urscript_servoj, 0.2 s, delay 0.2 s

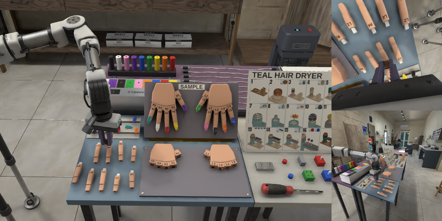R joints -7 99 97 100 -98 -82 26, 618 -349 918, -1 1 -100, -88 48 1, 15. Torso joints 655. Base. Camera 570 -1098 1665, 26 72 -64, 95 -33 2
servoj([-0.1204, 1.7273, 1.6870, 1.7490, -1.7116, -1.4356, 0.4620])
rq_move(221)
set_torso([0.655])
set_base([0.000, 0.000, 0.0000])

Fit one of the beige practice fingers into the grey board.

servoj([-0.1172, 1.7244, 1.6895, 1.7424, -1.7106, -1.4353, 0.4649])
rq_move(255)
set_base([0.004, -0.003, 0.0000])
